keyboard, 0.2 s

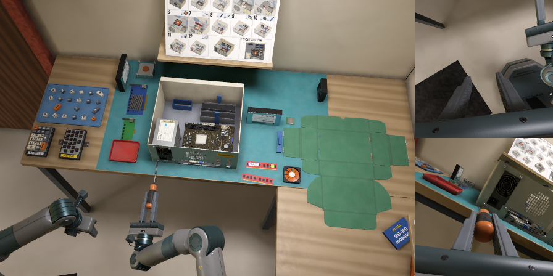R -245 1530 515, 9 -3 100, 93 -35 -9, 29. L -461 1440 345, 0 100 0, 97 0 -23, 50. Base. Camera 2401, -1 89 45, 100 1 0

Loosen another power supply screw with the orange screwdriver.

R> d1 r1 i3 j24 x9
